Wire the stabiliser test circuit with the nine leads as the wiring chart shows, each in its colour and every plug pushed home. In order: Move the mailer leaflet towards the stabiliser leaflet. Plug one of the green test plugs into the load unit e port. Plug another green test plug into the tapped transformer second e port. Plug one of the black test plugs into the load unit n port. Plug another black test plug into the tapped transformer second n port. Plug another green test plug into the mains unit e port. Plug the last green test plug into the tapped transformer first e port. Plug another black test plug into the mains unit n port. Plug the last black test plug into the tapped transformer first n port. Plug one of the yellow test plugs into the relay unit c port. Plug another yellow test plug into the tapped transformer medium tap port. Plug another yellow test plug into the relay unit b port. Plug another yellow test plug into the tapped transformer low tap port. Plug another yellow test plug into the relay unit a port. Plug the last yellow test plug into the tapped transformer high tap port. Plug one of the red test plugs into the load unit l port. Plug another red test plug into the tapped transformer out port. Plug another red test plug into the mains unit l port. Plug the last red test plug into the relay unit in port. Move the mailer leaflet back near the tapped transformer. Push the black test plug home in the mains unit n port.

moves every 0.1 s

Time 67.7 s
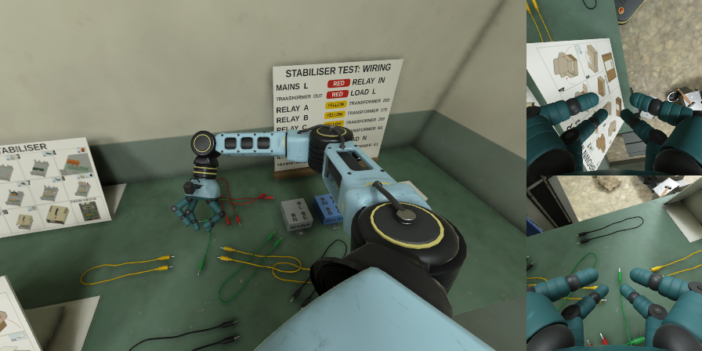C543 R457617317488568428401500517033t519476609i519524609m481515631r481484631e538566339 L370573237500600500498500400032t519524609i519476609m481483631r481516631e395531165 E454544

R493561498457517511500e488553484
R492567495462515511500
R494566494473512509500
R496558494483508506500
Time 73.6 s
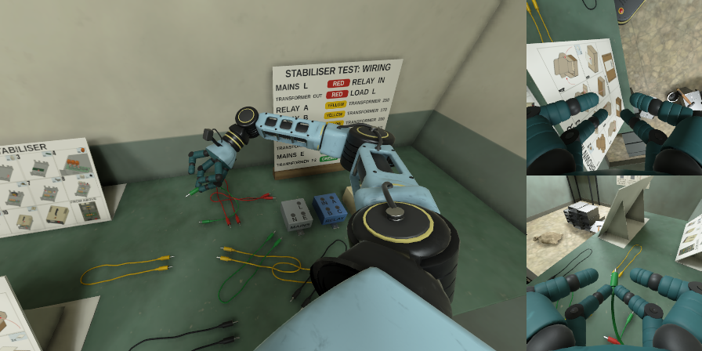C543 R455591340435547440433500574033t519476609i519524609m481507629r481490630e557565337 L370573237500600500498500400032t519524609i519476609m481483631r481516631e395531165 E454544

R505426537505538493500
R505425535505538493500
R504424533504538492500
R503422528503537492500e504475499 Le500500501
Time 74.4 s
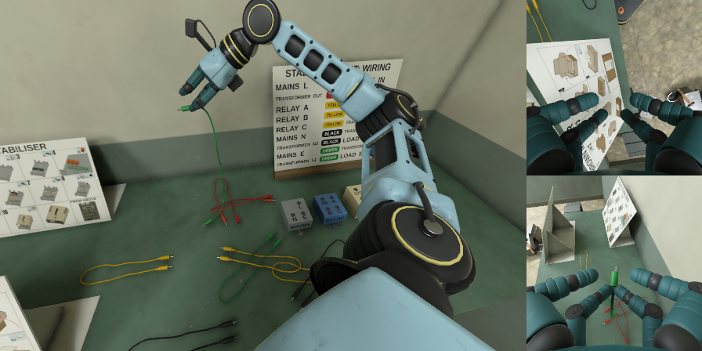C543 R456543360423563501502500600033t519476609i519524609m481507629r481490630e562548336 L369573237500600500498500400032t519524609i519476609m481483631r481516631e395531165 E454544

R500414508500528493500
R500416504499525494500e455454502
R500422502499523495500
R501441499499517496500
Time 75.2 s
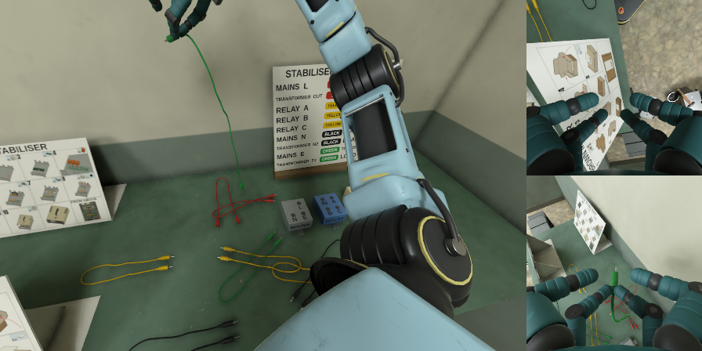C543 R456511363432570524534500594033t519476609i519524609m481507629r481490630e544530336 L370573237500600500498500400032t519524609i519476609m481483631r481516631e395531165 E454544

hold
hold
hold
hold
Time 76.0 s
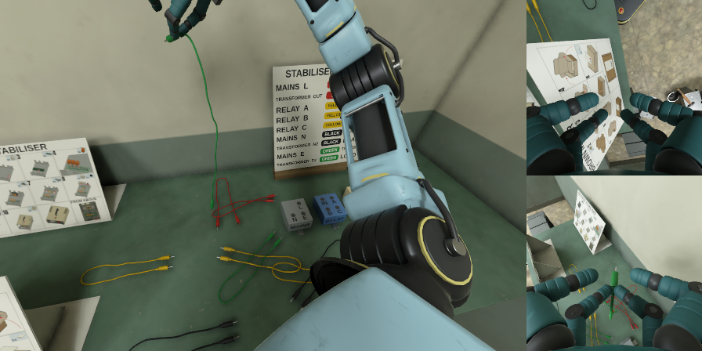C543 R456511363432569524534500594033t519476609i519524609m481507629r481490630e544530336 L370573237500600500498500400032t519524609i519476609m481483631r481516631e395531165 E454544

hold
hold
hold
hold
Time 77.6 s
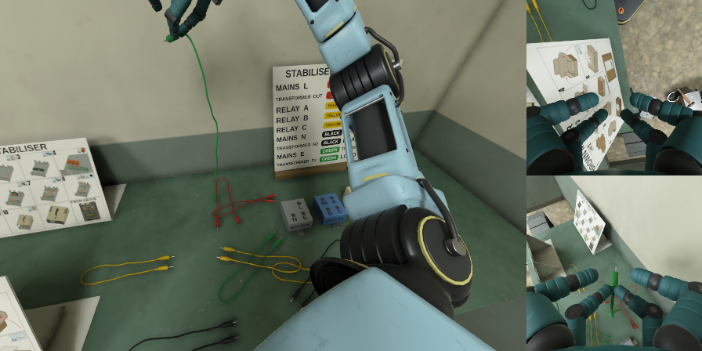C543 R456511363432569524534500594033t519476609i519524609m481507629r481490630e544530336 L370573237500600500498500400032t519524609i519476609m481483631r481516631e395531165 E454544

hold
hold
hold
hold
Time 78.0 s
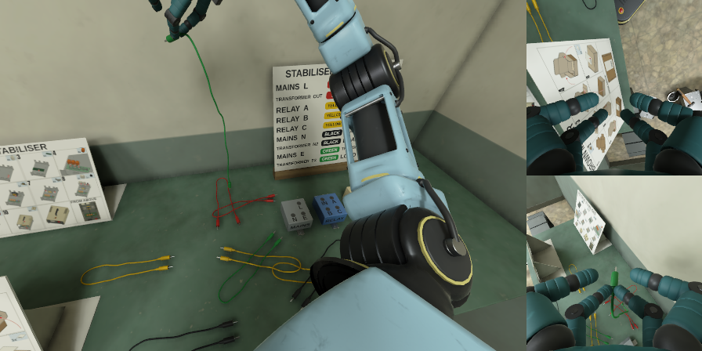C543 R456511363432569524534500594033t519476609i519524609m481507629r481490630e544530336 L370573237500600500498500400032t519524609i519476609m481483631r481516631e395531165 E454544

hold
hold
hold
hold
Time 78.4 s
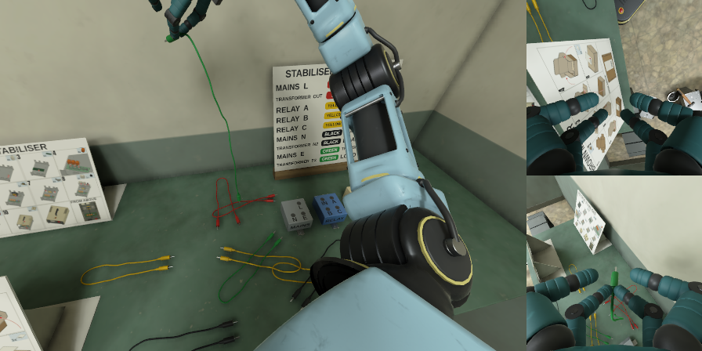C543 R456511363432569524534500594033t519476609i519524609m481507629r481490630e544530336 L370573237500600500498500400032t519524609i519476609m481483631r481516631e395531165 E454544

hold
hold
hold
hold
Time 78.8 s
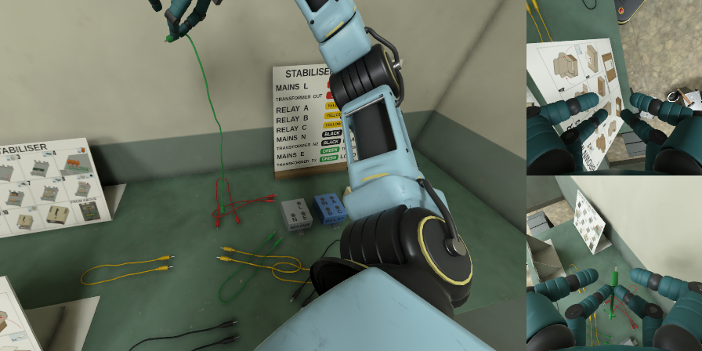C543 R456511363432569524534500594033t519476609i519524609m481507629r481490630e544530336 L370573237500600500498500400032t519524609i519476609m481483631r481516631e395531165 E454544

hold
hold
hold
hold
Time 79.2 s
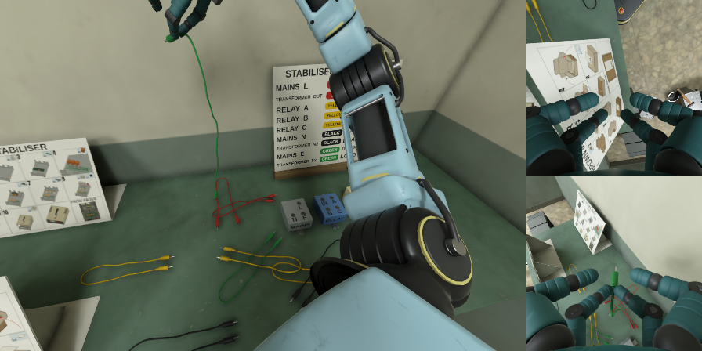C543 R456511363432569524534500594033t519476609i519524609m481507629r481490630e544530336 L370573237500600500498500400032t519524609i519476609m481483631r481516631e395531165 E454544

hold
R504490499505500513500
R510481499510501526500
R531477502513505531500
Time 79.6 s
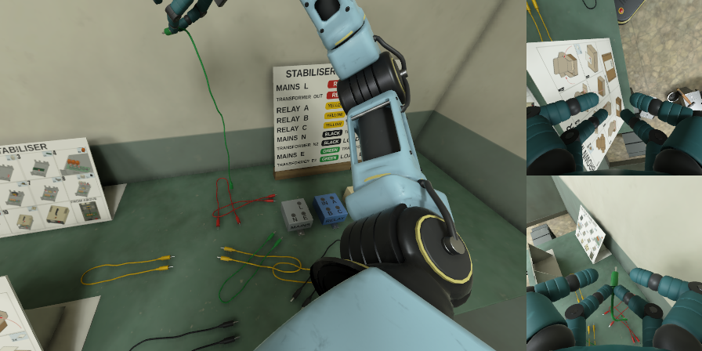C543 R457508363423557529535500594033t519476609i519524609m481507629r481490630e548532337 L370573237500600500498500400032t519524609i519476609m481483631r481516631e396531165 E454544

R554478506513510529500
R573483510510514522500
R582489513507517515500
R585493515505519509500
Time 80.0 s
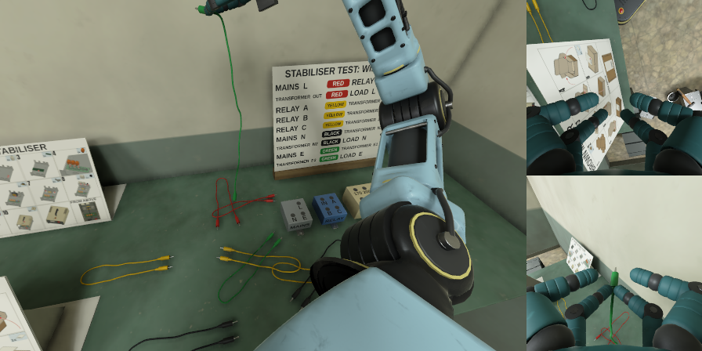C543 R478502367418533546549500587033t519476609i519524609m481507629r481490630e568542332 L369573237500600500498500400032t519524609i519476609m481483631r481516631e395531165 E454544

R585496516503520505500
R586497517502520503500
R587498517501520501500
R588499517501521500500e530515474
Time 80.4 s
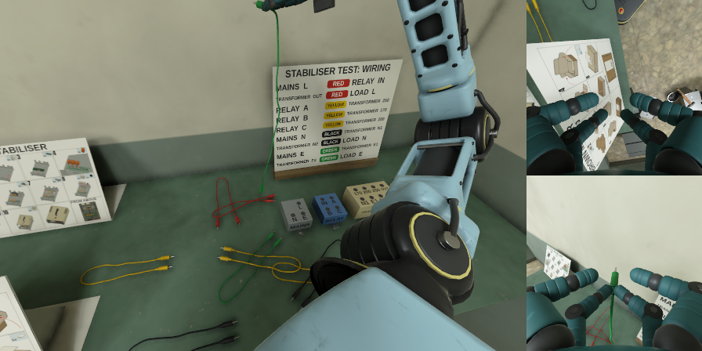C543 R505501373428529564566500575033t519476609i519524609m481507629r481490630e584548323 L369573237500600500498500400032t519524609i519476609m481483631r481516631e395531166 E454544

R588499517500521500500e524515477
R587500515500521500500e520514479
R587500513499521500500e517514480
R588500510499522499500e515512481
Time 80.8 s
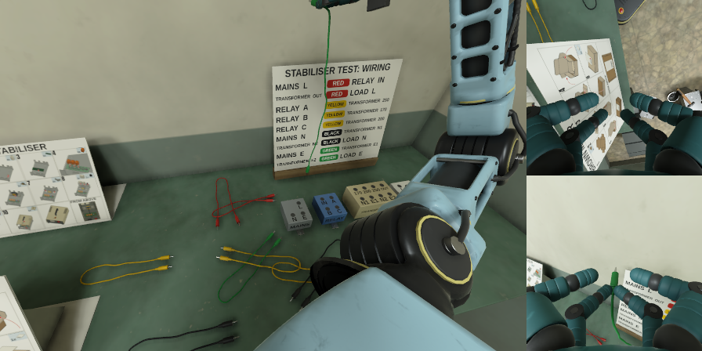C543 R532501379444528578581500558033t519476609i519524609m481507629r481490630e591552315 L369573237500600500498500400032t519524609i519476609m481483631r481516631e395531166 E454544

R589500507499522499500e514511481
R589499502500522499500e511510484
R589500499500522500500
R589500495500522500500
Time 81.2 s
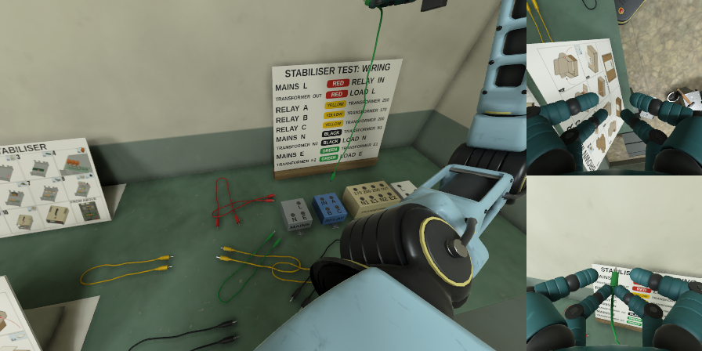C543 R560501381463528589592500538033t519476609i519524609m481507629r481490630e595556310 L369573237500600500498500400032t519524609i519476609m481483631r481516631e395531166 E454544

R588500491499523500500
R588500487499523500500
R587500483499523500500
R586500478499523500500
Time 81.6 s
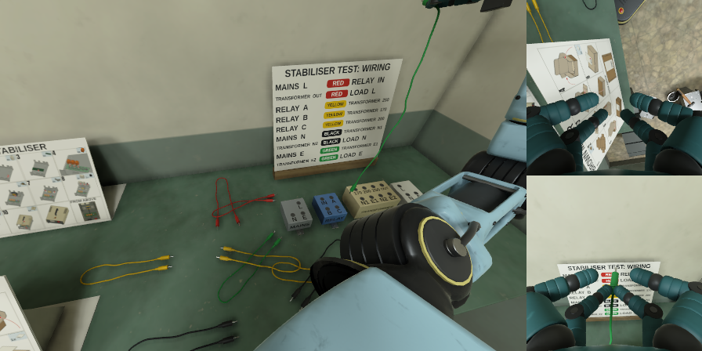C543 R588501378485528595599500515033t519476609i519524609m481507629r481490630e598558305 L369573237500600500498500400032t519524609i519476609m481483631r481516631e394531166 E454544

R585500475499522500500
R584500471500522500500
R583500468500522499500e506501486
R582500464500522499500e506499486
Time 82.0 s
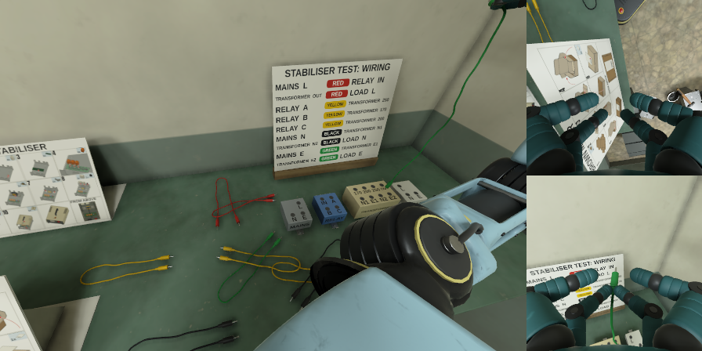C543 R615500370507528596600500493033t519476609i519524609m481507629r481490630e600558300 L369573237500600500498500400032t519524609i519476609m481483631r481516631e394531166 E454544

R580500461500522500500e507495484
R579501459499522500500e508495479
R578502458500522500500e508495477
R578504457500521500500e508494476
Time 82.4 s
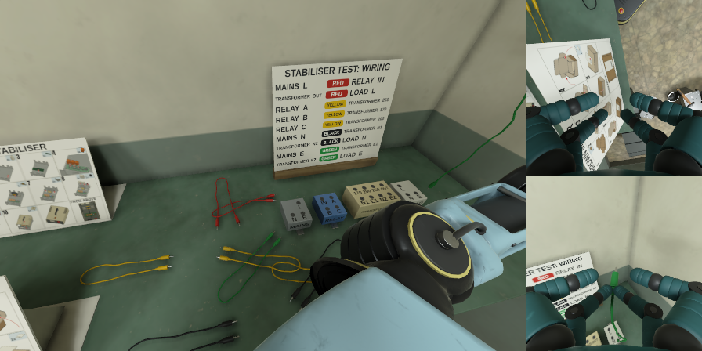C543 R640501358529528592595500470033t519476609i519524609m481507629r481490630e603557294 L369573237500600500498500400032t519524609i519476609m481483631r481516631e394531166 E454544

R577506457500521500500e507494476
R577510458500521500500e506496476
R576514458500521500500
R574523459500521500500
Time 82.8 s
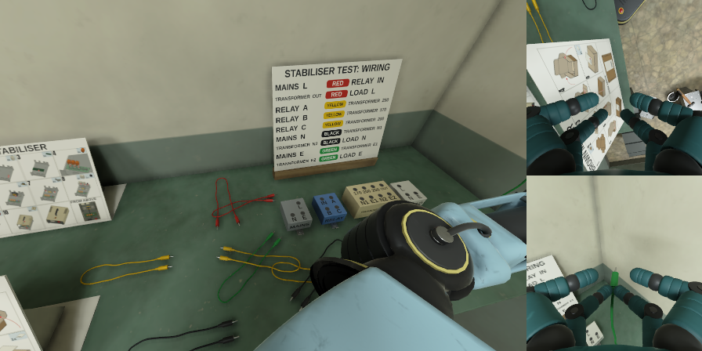C543 R665504345548528583587500450033t519476609i519524609m481507629r481490630e605555287 L369573237500600500498500400032t519524609i519476609m481483631r481516631e394531166 E454544

R570533462500519500500
R556549469499515500500
R538565478499510500500
R514576488496501502500e492553494
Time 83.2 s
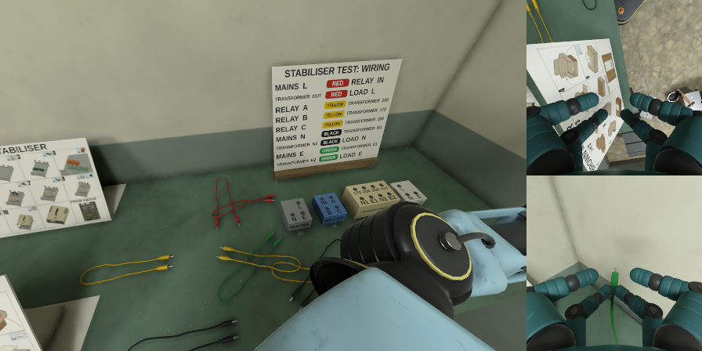C543 R682519336560528575578500438033t519476609i519524609m481507629r481490630e605562283 L369573237500600500498500400032t519524609i519476609m481483631r481516631e394531166 E454544

R492580496493492505500e489551500
R473578501488482509500e488541501
R460572503484474511500e491528501
R450565504479468511500
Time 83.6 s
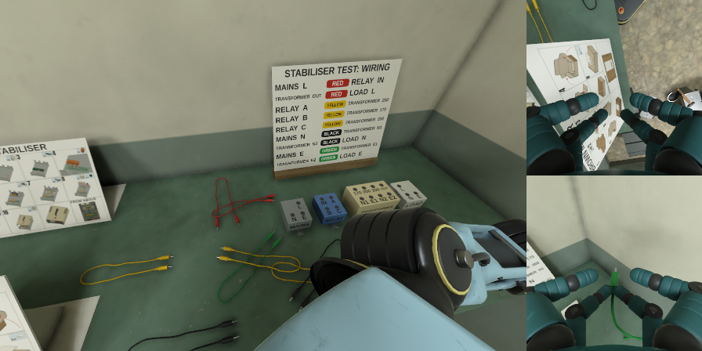C543 R674544336543542580588499452033t519476609i519524609m481507629r481490630e601577283 L369573237500600500498500400032t519524609i519476609m481483631r481516631e394531166 E454544

R444558504476464511500
R441553505474461509500e501500491
R441550507472460508500e503495492
R445548511470458505500e504490496
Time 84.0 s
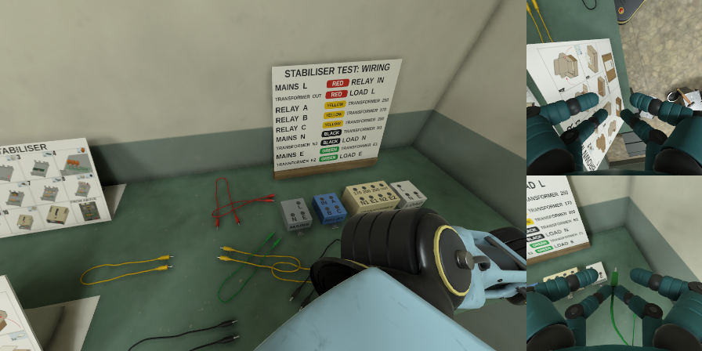C543 R656562338508566575600499490033t519476609i519524609m481507628r481490630e600580281 L369573237500600500498500400032t519524609i519476609m481483631r481516631e394531166 E454544

R449546515469457502500e507483495
R456545519469457499500e509476497
R463544523469456495500e510468502
R472543527470456491500e510458507
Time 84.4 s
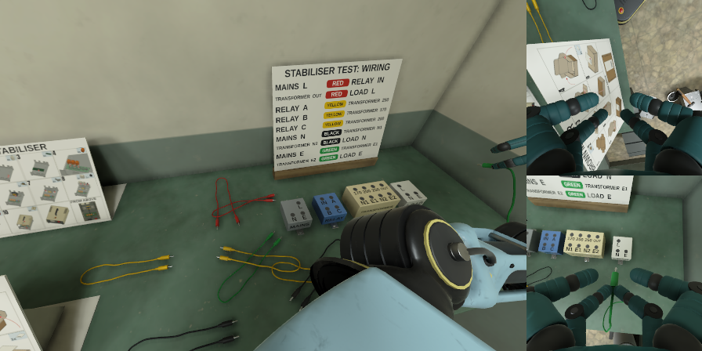C543 R641576344482587546593500536033t519476609i519524609m481507628r481490630e603574279 L369573237500600500498500400032t519524609i519476609m481483631r481516631e394531166 E454544

R479542530471456488500e508450514
R487541533473457485500e504445525
R494541534475457482500e498450539
R500541536478457478500
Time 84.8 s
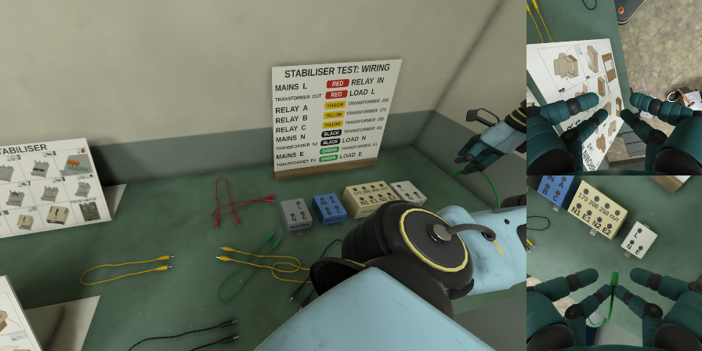C543 R637590355485598510566503575033t519476609i519524609m481507628r481490630e604559286 L369573237500600500498500400032t519524609i519476609m481483631r481516631e394531166 E454544

R505542537481457475500
R508545537485457473500
R509549536488458472500
R510558533491460473500
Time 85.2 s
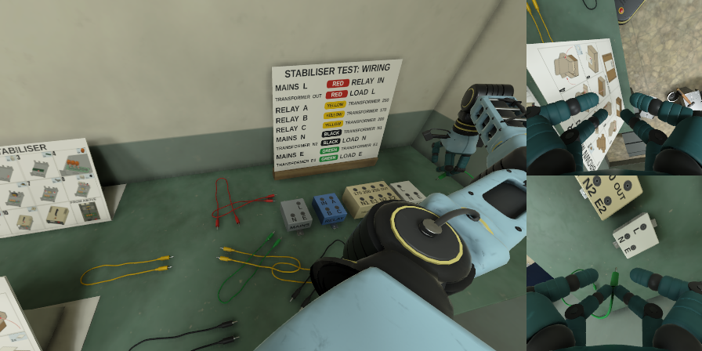C543 R640606366513599492527504596033t519476609i519524609m481506628r481490630e600554300 L369573237500600500498500400032t519524609i519476609m481483631r481516631e394531166 E454544

R509562529494464475500
R507548519497474483500
R504528510499485490500
hold
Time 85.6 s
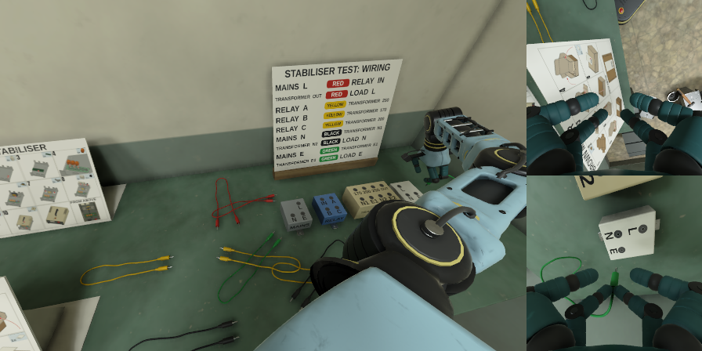C543 R642620372533594494501506600033t519476609i519524609m481506628r481490630e598557304 L369573237500600500498500400032t519524609i519476609m481483631r481516631e394531165 E454544

hold
hold
hold
hold
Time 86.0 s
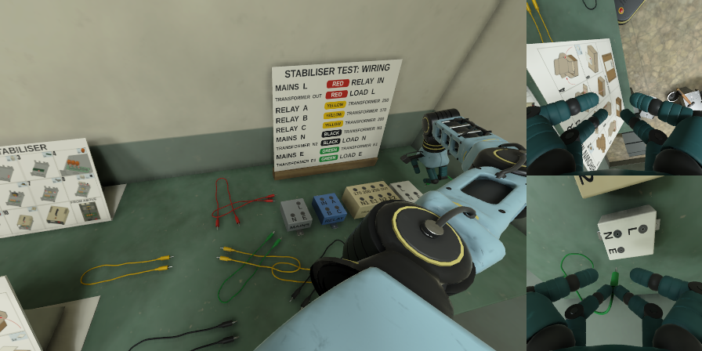C543 R642621373533594495500506600033t519476609i519524609m481506628r481490630e598557304 L369573237500600500498500400032t519524609i519476609m481483631r481516631e394531166 E454544

hold
R500499498
hold
hold
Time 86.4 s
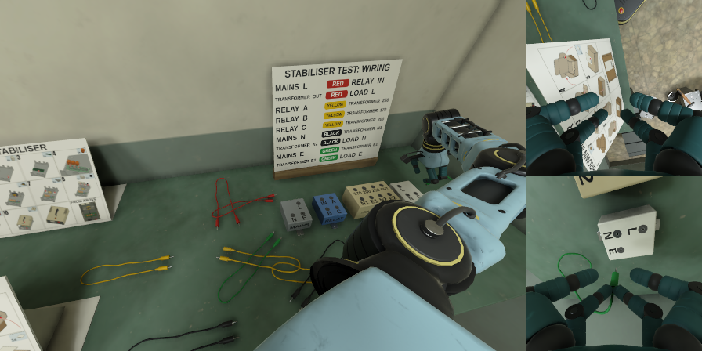C543 R642621372533594495500505600033t519476609i519524609m481506628r481490630e598557304 L369573237500600500498500400032t519524609i519476609m481483631r481516631e394531166 E454544

hold
hold
R499515500500498499500
R498529502500497498500
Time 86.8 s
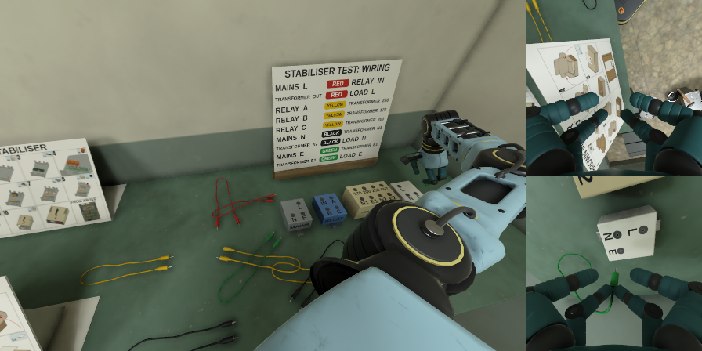C543 R642622373534594495500505600033t519476609i519524609m481506628r481490630e598557304 L369573237500600500498500400032t519524609i519476609m481483631r481516631e394531166 E454544

R498528502
R498517501
hold
hold
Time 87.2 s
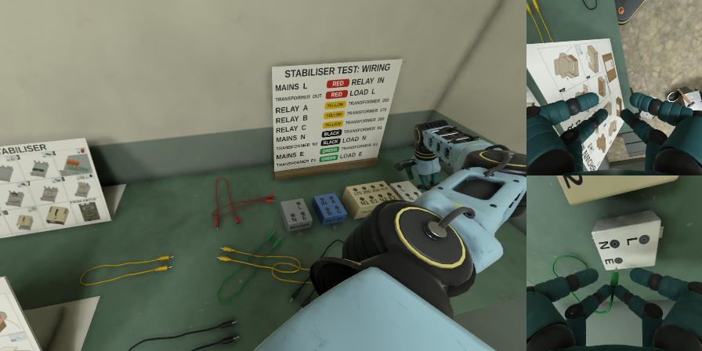C543 R642629373535593495498506600033t519476609i519524609m481506628r481490630e597559306 L369573237500600500498500400032t519524609i519476609m481483631r481516631e394531166 E454544

hold
hold
R499506501496499500500
R498509505493499498500
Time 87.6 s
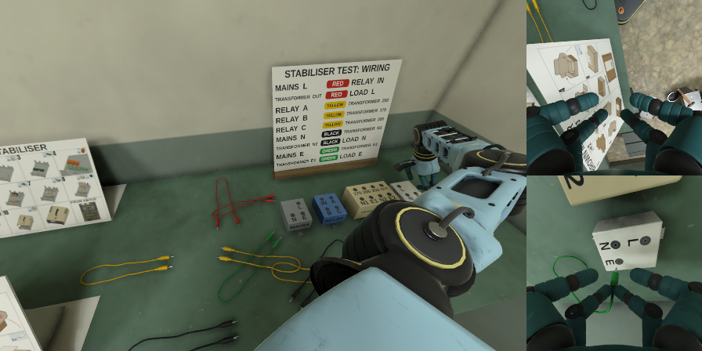C543 R642629373535593495497506600033t519476609i519524609m481506628r481490630e597559307 L369573237500600500498500400032t519524609i519476609m481483631r481516631e394531166 E454544

R498509505
R499506504
R500505501
R500505499
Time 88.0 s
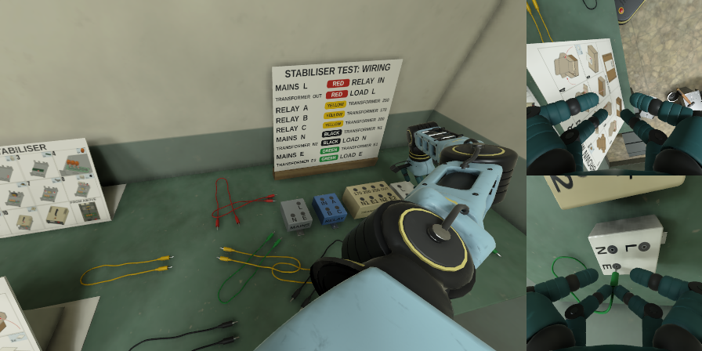C543 R641633375537592490497512599033t519476609i519524609m481506628r481490630e593560312 L369573237500600500498500400032t519524609i519476609m481483631r481516631e394531165 E454544

R500506498
R500506499
hold
R500502499
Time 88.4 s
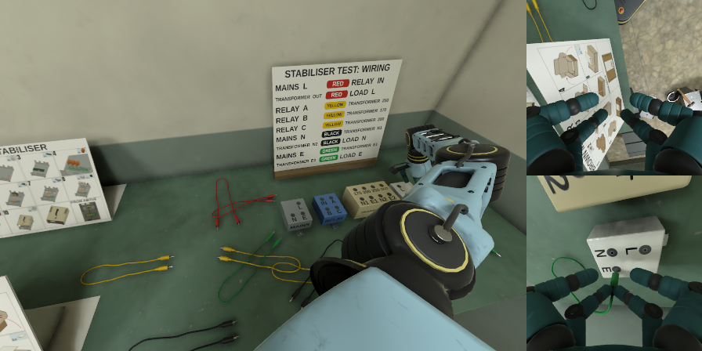C543 R641634375537592490497512599033t519476609i519524609m481506628r481489630e592560314 L369573237500600500498500400032t519524609i519476609m481483631r481516631e395531166 E454544

hold
hold
R500505499
R500509499
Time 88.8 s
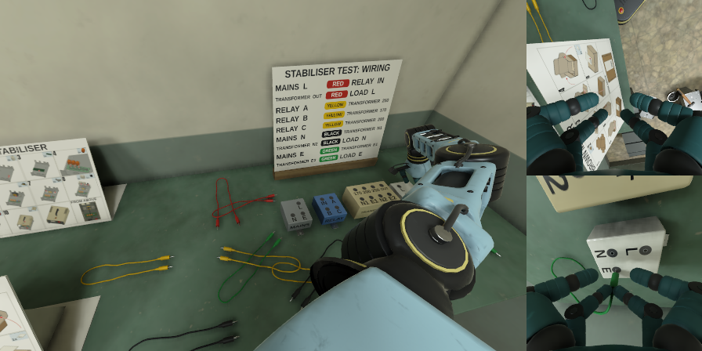C543 R641635375537592490497512599033t519476609i519524609m481505628r481489630e592560314 L369573237500600500498500400032t519524609i519476609m481483631r481516631e395531166 E454544

R499511499
R499511499
R500511499
R501512499
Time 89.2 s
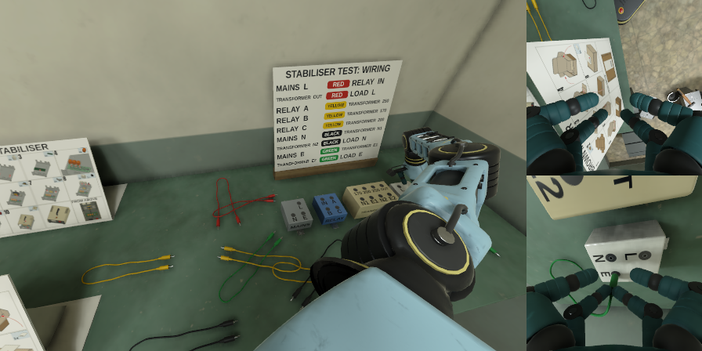C543 R641637376538592490497512599033t519476609i519524609m481504626r481488630e592561316 L369574237500600500498500400032t519524609i519476609m481483631r481516631e395531167 E454544

R502513498
R502515497
hold
R503515497
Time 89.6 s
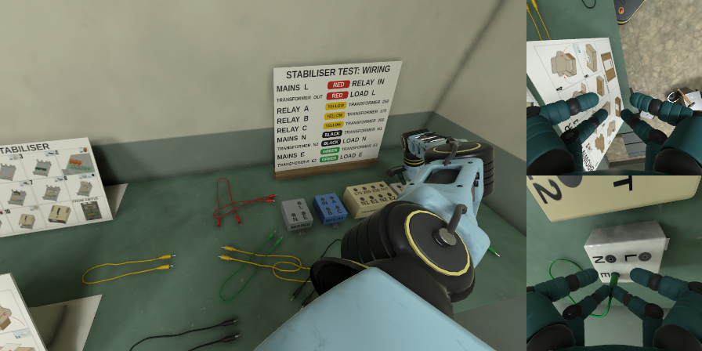C543 R642637376539591491497512599033t519476609i519524609m481504625r481488630e591561318 L370574237500600500498500400032t519524609i519476609m481483631r481516631e396531167 E454544

R503515498
R504514499
R503514500
R503513500
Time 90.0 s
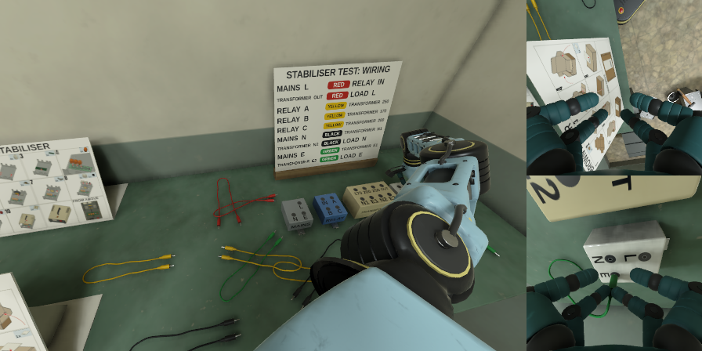C543 R642637377540591490497512599033t519476609i519524609m481503625r481487629e591561319 L370574237500600500498500400032t519524609i519476609m481483631r481516631e396531168 E454544

R503510498
R503506497
R503505497
hold
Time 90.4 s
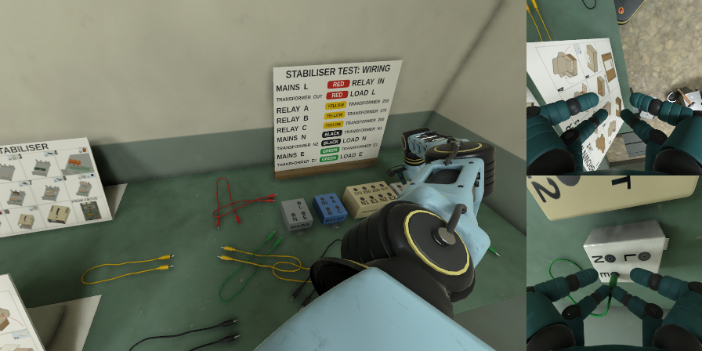C543 R642637376539592490497512599033t519476609i519524609m481503625r481487630e591561317 L370574237500600500498500400032t519524609i519476609m481483631r481516631e395531167 E454544

hold
hold
hold
hold
R502508499
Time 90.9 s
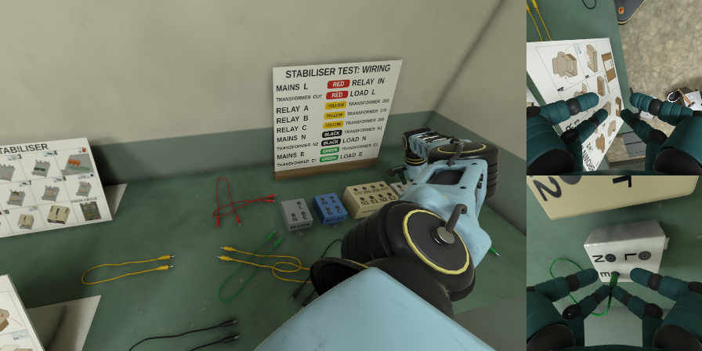C543 R641637376538592490497512599033t519476609i519524609m481504626r481487630e591561316 L369574237500600500498500400032t519524609i519476609m481483631r481516631e395531166 E454544

R502509499
R502512499
R502514498
R502514497
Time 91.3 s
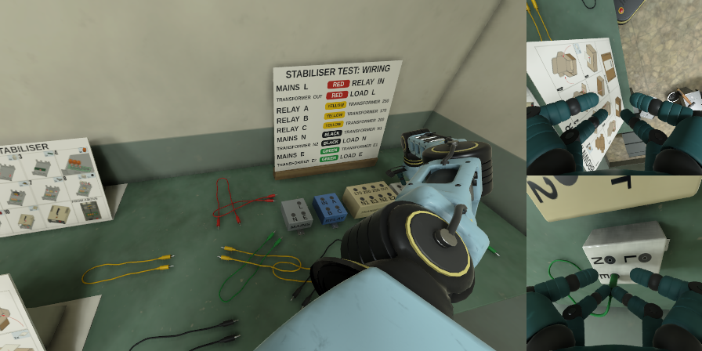C543 R642638376539592490497512599033t519476609i519524609m481503625r481487630e590561317 L369574237500600500498500400032t519524609i519476609m481483631r481516631e396531167 E454544

R502511498
R502511499e496498506
R502511500e492498511
R502511501e493496510
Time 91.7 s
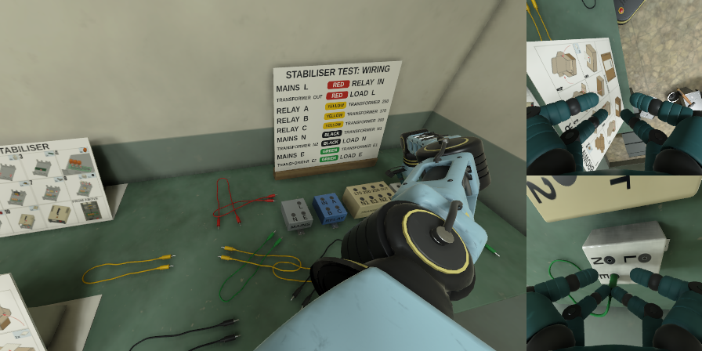C543 R642638377539592490497512599033t519476609i519524609m481503625r481487630e589561320 L370574237500600500498500400032t519524609i519476609m481483631r481516631e396531167 E454544

Re495499506
R502508499500500503500
R502503498
R502502498
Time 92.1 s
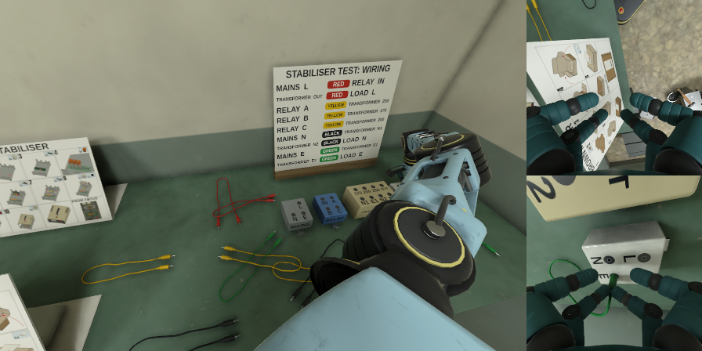C543 R642638376538592490497512599033t519476609i519524609m481503626r481487630e588559320 L370574237500600500498500400032t519524609i519476609m481483631r481516631e395531167 E454544

R502502498
hold
hold
R501503498500500501500
hold
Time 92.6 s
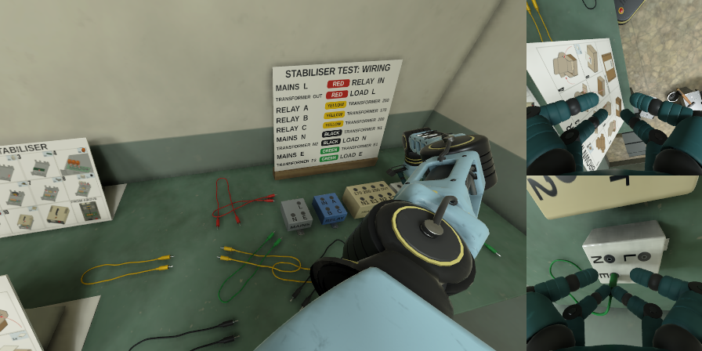C543 R641637376538592490497512599033t519476609i519524609m481504626r481487630e589559318 L369573237500600500498500400032t519524609i519476609m481483631r481516631e395531166 E454544

hold
Rm500509503r500497499
Rm500513504r500491500
Rm500514504r500491499
Rm500515504r500490500
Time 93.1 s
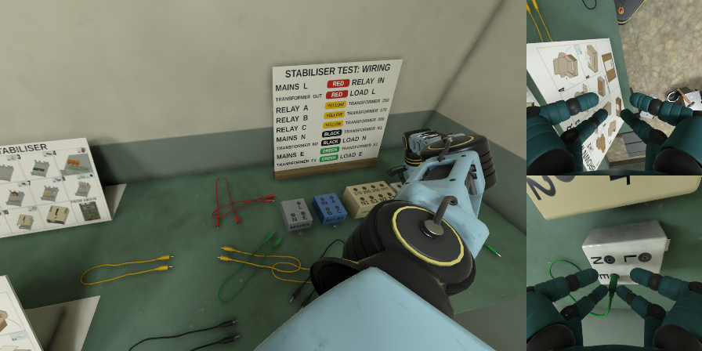C543 R641638375537592490497512599033t519476609i519524609m481512629r481482630e589559317 L369573237500600500498500400032t519524609i519476609m481483631r481516631e395531166 E454544

Rm500511502r500498500
Rm500503501r500503501
Rm500498500r500505501
Rm500496500
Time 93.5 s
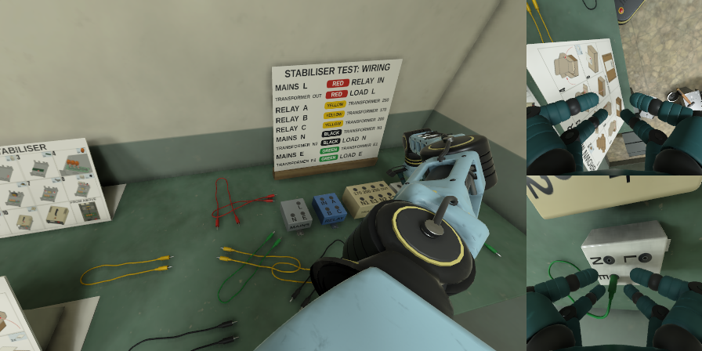C543 R641638375537592490497512599033t519476609i519524609m481520631r481481630e589559317 L369573237500600500498500400032t519524609i519476609m481483631r481516631e394531166 E454544

hold
hold
E492504
E474515
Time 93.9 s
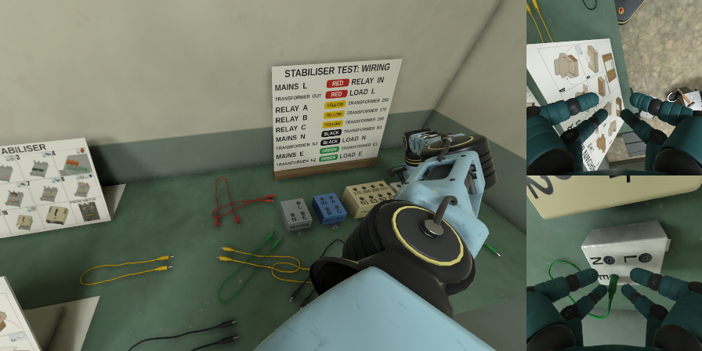C544 R640638376537592490496512599033t519476609i519524609m481517631r481483631e588559318 L369573236500600500498500400032t519524609i519476609m481483631r481516631e395531165 E454544

E456526
E452529
hold
hold
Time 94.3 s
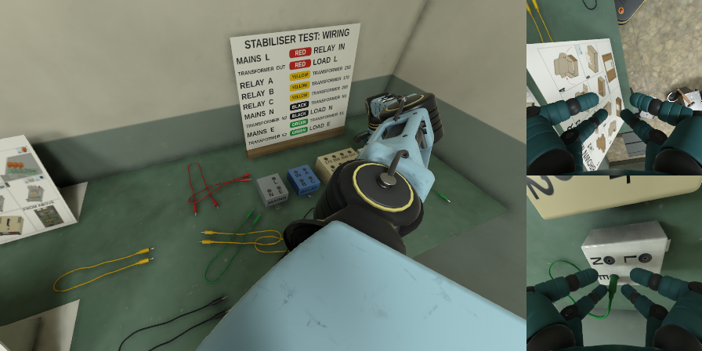C550 R612636399538592496479512597033t519476609i519524609m481517631r481483631e571557333 L369571214500600500516500401032t519524609i519476609m481483631r481516631e407528149 E444550

hold
hold
hold
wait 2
R499480497500497502500
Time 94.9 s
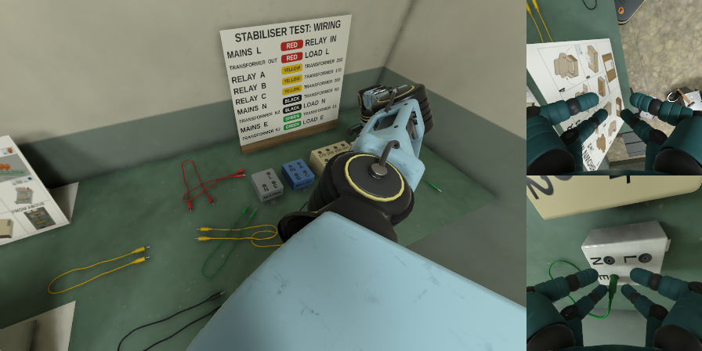C550 R609636402538592497477512597033t519476609i519524609m481517631r481483631e569556335 L370570212500600500518500402032t519524609i519476609m481483631r481516631e409528147 E443550

R498459495499494504500
R497435490499488507500
R494422485498482510500
R488422475496474513500
